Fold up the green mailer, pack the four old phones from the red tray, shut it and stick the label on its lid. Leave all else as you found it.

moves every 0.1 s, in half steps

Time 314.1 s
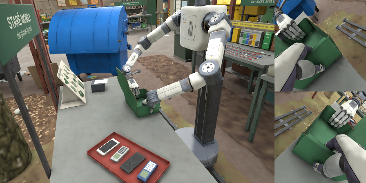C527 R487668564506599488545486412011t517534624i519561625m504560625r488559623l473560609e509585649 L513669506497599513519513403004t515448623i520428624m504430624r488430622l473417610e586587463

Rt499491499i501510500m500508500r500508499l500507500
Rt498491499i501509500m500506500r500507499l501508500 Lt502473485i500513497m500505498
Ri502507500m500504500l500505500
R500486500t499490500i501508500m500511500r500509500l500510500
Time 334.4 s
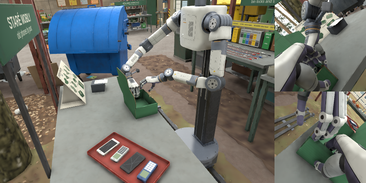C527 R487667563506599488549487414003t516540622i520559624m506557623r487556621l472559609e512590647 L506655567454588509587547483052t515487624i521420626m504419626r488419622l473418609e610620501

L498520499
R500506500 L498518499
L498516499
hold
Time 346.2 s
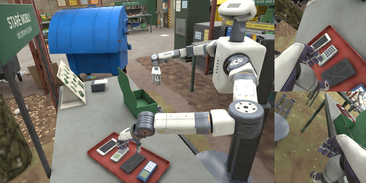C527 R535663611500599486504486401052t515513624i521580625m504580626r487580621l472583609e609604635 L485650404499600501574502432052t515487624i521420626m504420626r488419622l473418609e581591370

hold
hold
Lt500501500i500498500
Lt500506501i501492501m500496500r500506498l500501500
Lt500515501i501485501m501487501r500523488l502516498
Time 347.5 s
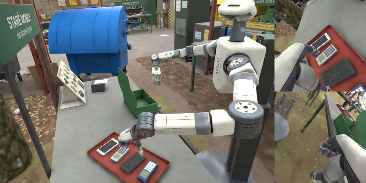C527 R535663611500599486503486401052t515513624i521580625m504580626r487580621l472583609e609604635 L485651404499600501573502432091t515507624i523401626m506400625r490460566l479461560e581591370

L501528498t500492501i501507500m500511500
L500516500t500495500i501503500
Lt500495501m500502500r500500499
Lt500487501i499506501m500505500r500500497l500500498
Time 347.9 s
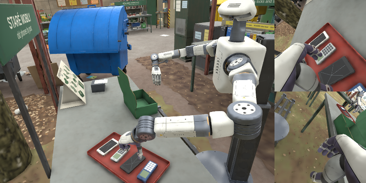C527 R535663611500599486503486401052t515513624i521580625m504580626r487580621l472583609e609604635 L485654404499600501574502432077t515499625i524407626m506407625r490460566l479461560e580592371

L500500500t500496500i500502500m500503500r500500499l500500499
L499522502t500503499i500498499m501500500r500500501l500500501
L500562506t500506499i500498499m500498500l500500501
L502584507m500498500
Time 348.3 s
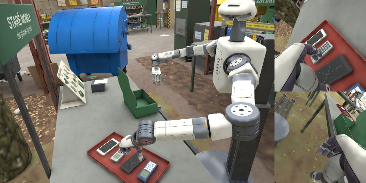C527 R535663611500599486503486401052t515513624i521580625m504580626r487580621l472583609e609604635 L485660405499600501573502432075t515498624i524407625m507409625r490460566l479461560e579594371

L501576504
L499552502
hold
L500504500
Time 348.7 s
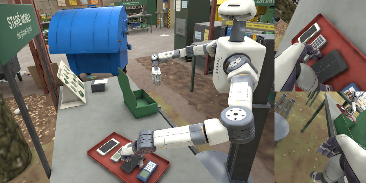C527 R535663611500599486503486401052t515513624i521580625m504580626r487580621l472583609e609604635 L485671405499600501574501432076t515499624i524408625m506408625r490460566l479461560e578598373

hold
Lt500494500i500506500m500505500
L500500500
Li500506500m500505500
Lt500495500i500506500m500505500
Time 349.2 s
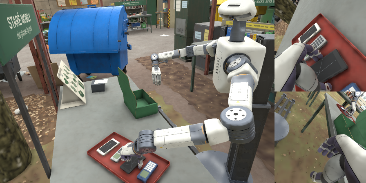C527 R535663611500599486503486401052t515513624i521580625m504580626r487580621l472583609e609604635 L485671405499600501573502432065t515493624i523413625m506413625r490460566l479461560e578598373

Lt500495500i500506500m500505500
Lt500495500i500506500m500505500
Lt500495500i500505500m500505500
Lt500500501i500501500m500501500
Lt501486499i500506500m500505499r500500499l500500499
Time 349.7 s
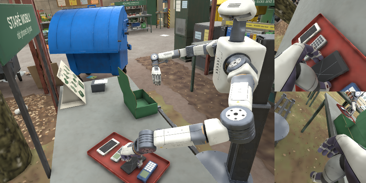C527 R535663611500599486503486401052t515513624i521580625m504580626r487580621l472583609e609604635 L485671405499600501574502432057t515490624i524418625m506418625r490460566l479461560e578598373

Lt502472496i499512499m500511498r500500497l500500497
Lt503462491i499518498m499517496l501500497
Li498518497r500500497
Lt503463491i498521497m499519495r500500497l501499498
Ll500500498
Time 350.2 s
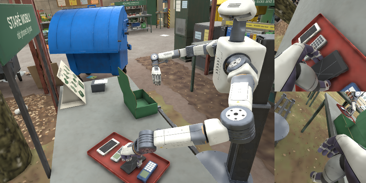C527 R535663611500599486503486401052t515513624i521580625m504580626r487580621l472583609e609604635 L485671405499600501574502432054t515487625i523419625m506418625r490460563l479461557e578598373

Lr500500497l500500498
Lr500500497l500500498
hold
L500476500t502463490r500499497l500499498
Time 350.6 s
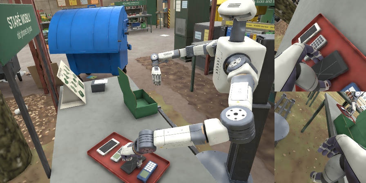C527 R535663611500599486503486401052t515513624i521580625m504580626r487580621l472583609e609604635 L485671405499600501573501432054t515488625i523419626m506419625r491460559l479460553e578598373

L500434500
L507408511
L521408532500504500500r499499499l500499499
L536430556501508498500
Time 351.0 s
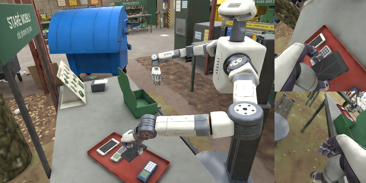C527 R535663611500599486503486401052t515513624i521580625m504580626r487580621l472583609e609604635 L488654410499600501572502431054t515488624i523419626m506419625r490459557l478459552e581592370

L546458577503510499500
L553478587500510500500r500498499l500499499
L554484590500512500500
L556484591500512500500
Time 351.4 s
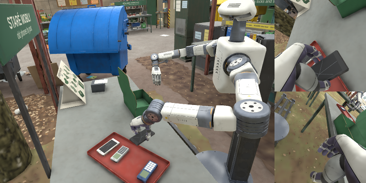C527 R535663611500599486503486401052t515513624i521580625m504580626r487580621l472583609e609604635 L499649428499600501566501425054t515488624i523419626m506419625r490457556l478458551e584589369

L556484591502512501500
L556484591503512499500e493494502
L554484590501512498500e485500506
L552484589500512500500
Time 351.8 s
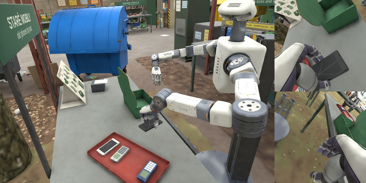C527 R535663611500599486503486401052t515513624i521580625m504580626r487580621l472583609e609604635 L510645447499600501560502420054t515488624i523419626m506419625r490457556l478458551e583589369

L553486592500512500500
L550484595501512498500
L541486596501510498500
L526490599502510501500
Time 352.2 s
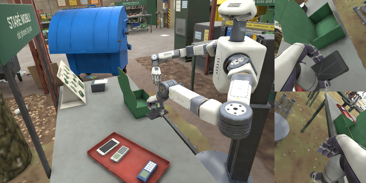C527 R535663611500599486503486401052t515513624i521580625m504580626r487580621l472583609e609604635 L519643465500600501554501416054t515488624i523419626m506419625r490457556l478458551e575594374

L508494602502510501500
L488496604500510500500
L471498600500508500500e418530580
L460502599500506500500
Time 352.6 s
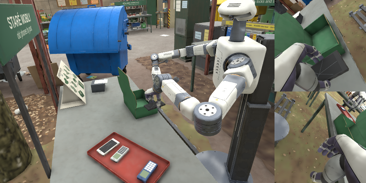C527 R535663611500599486504486401052t515513624i521580625m504580626r487580621l472583609e609604635 L516642489499600502548502412054t515488624i523419626m506419625r490457556l478458551e558602388

L455502597500506500500
L453502594500506500500
L452502593502506501500
L453504594502506501500
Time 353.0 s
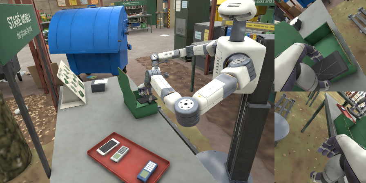C527 R535663611500599486504486401052t515513624i521580625m504580626r487580621l472583609e609604635 L506643509500600502544502410054t515488624i523419626m506419625r490457556l478458551e545606407

L453504594499506502500
L453502594499506502500
L453502594e469494597
L452502593502504501500e475490599
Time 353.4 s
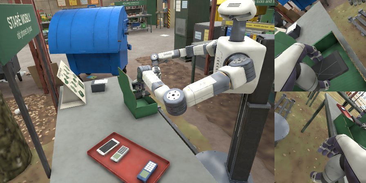C527 R535663611500599486504486401052t515513624i521580625m504580626r487580621l472583609e609604635 L496644529500600501540501408054t515488624i523419626m506419625r490457556l478458551e536606428

L451504595501506503500e481492606
L462502574501506503500e489492583
L482500536
hold
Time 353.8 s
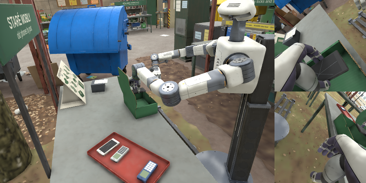C527 R535664611500599486504486401052t515513624i521580625m504580626r487580621l472583609e609604635 L490644542500600501537501407054t515488624i523419626m506419625r490457556l478458551e534605445

hold
hold
hold
L496544501500498500500
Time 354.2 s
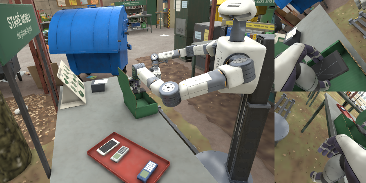C527 R535663611500599486503486401052t515513624i521580625m504580626r487580621l472583609e609604635 L489645542499600502537502407054t515488624i523419626m506419625r490457556l478458551e534605445

L492588497500496500500
L495610496
L496602499
L500580500
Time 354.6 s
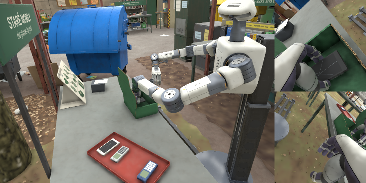C527 R535663611500599486503486401052t515513624i521580625m504580626r487580621l472583609e609604635 L488667541500600502539502408054t515488624i523419626m506419625r490457556l478458551e537614446

L502552501t502472495i499515498m500514497
L500524500t500490499i500505499m500505499
Lt500501500i500499500m500499500
Lt500503500i500497500m500497500
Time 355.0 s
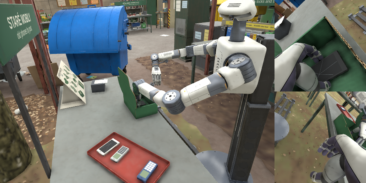C527 R535663611500599486503486401052t515513624i521580625m504580626r487580621l472583609e609604635 L489672541500600502539502408057t515490624i523418625m506418625r490457556l478458551e539618447

Lt500504500i500495500m500495500
Lt500509500i500490500m500490500r500502504l501502503
Lt500506500i500494500m500494500l501503504
Lt500503500i500498500m500498500r500502507l500501504
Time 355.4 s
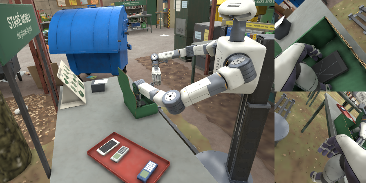C527 R535663611500599486503486401052t515513624i521580625m504580626r487580621l472583609e609604635 L488672541499600502539502408073t515497625i524410626m506409625r490459559l479460554e539618447

Lt500499500i500502500m500502500r500500504l500501502
Lt500498500r500500504l500500502
hold
Lr500500502l500500502
Lr500500502
L500492500l500500502
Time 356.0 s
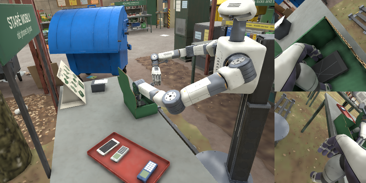C527 R535663611500599486503486401052t515513624i521580625m504580626r487580621l472583609e609604635 L488671541499600502539502408069t515495625i523411626m506411625r490459565l478460557e539618447

L500456500r500501501e488474492
L500416500
L501394498l501500501
L507398492t500504500i500496500m500496500
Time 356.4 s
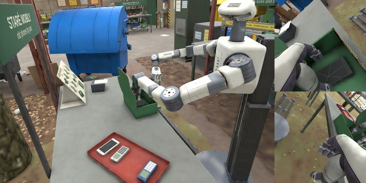C527 R535663611500599486503486401052t515513624i521580625m504580626r487580621l472583609e609604635 L488660541499600502539502408069t515495625i523411626m506411625r490460566l478460559e536611445

L520418467500498500500
L534448438498496499500l500501501
L543472415499496497500
L548486407501494498500e520496397
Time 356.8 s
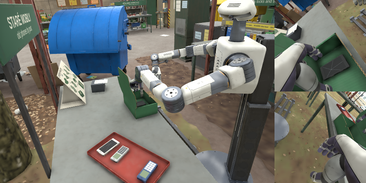C527 R535663611500599486503486401052t515513624i521580625m504580626r487580621l472583609e609604635 L495644530499600501541502409076t515499625i524408626m506408625r490460566l479461560e536607431

L551496405501494498500
L550498407498494499500
L550498407498494499500
L551498405499494497500
